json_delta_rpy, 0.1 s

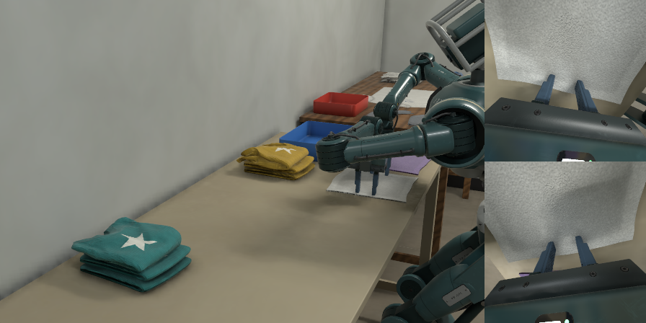R 322 -180 17, 1 3 -100, 100 3 1, 40. L 316 27 17, 1 -4 -100, -100 -4 -1, 40. Base. Camera -105 1815 676, 41 -86 -30, -90 -43 0

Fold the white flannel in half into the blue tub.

{}
